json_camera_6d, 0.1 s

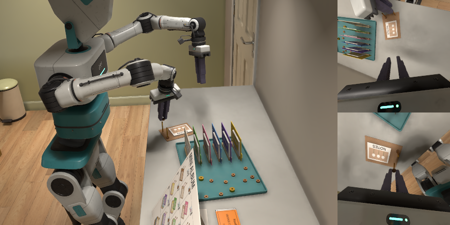R -29 19 1717, -9 72 69, -88 28 -39, 13. L 153 -150 1743, 10 96 28, -39 -22 89, 22. Base. Camera 1761, -6 -87 -49
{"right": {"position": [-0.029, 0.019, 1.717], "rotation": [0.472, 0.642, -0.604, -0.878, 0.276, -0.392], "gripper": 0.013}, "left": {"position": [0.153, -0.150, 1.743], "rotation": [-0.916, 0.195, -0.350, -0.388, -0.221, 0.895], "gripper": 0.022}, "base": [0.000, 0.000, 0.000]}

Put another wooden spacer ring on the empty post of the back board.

{"right": {"position": [-0.030, 0.019, 1.720], "rotation": [0.472, 0.642, -0.604, -0.877, 0.276, -0.392], "gripper": 0.000}, "left": {"position": [0.153, -0.151, 1.742], "rotation": [-0.916, 0.195, -0.350, -0.388, -0.221, 0.894], "gripper": 0.022}, "base": [0.000, 0.000, 0.000]}
